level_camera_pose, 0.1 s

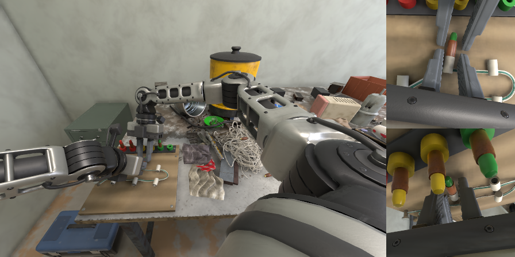R -172 365 340, -9 87 -49, 98 -1 -19, 22. L -179 365 306, 13 79 61, 98 0 -20, 20. Camera 384, 0 58 82, 100 0 0
R457591335491587451598499481022 L455591327513579561598500480020

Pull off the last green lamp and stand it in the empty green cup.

R457592335491587451598499481022 L455592327513579561598500480020
